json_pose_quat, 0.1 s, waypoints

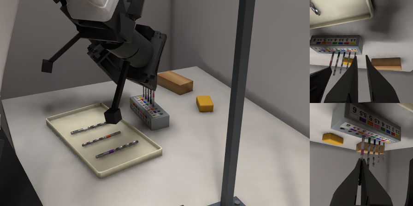R 475 15 78, 71 40 -58, -48 88 1, 3. L 436 104 68, 56 -26 -78, 20 96 -18, 14. Camera 84 -642 417, 46 77 -44, 86 -52 0
{"right": {"position": [0.475, 0.015, 0.078], "rotation": [0.442, -0.218, 0.862, 0.120], "gripper": 0.003}, "left": {"position": [0.436, 0.104, 0.068], "rotation": [0.308, 0.069, 0.942, -0.117], "gripper": 0.014}}

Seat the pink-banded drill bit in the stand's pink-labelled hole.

{"right": {"position": [0.476, 0.016, 0.074], "rotation": [0.440, -0.218, 0.863, 0.119], "gripper": 0.000}, "left": {"rotation": [0.305, 0.067, 0.943, -0.115]}}
